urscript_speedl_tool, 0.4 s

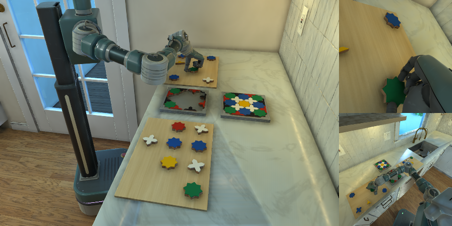R 122 593 1247, 1 100 0, 84 -1 54, 25, tips 16 19 107, 16 75 107, 6 44 67, -9 40 60, -21 39 55. Base. Camera 610, -1 57 82, 100 1 0

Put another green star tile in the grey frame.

speedl(in_tool([-0.117, -0.069, -0.085, 0.01, 0.01, 0.20]), a=5)
rq_move(226)
set_thumb([0.000, 0.000, 0.000])
set_index([0.000, 0.000, 0.000])
set_middle([0.000, 0.000, -0.007])
set_ring([-0.002, 0.002, -0.007])
set_little([-0.001, 0.003, -0.006])
set_base([0.000, 0.000, 0.000])
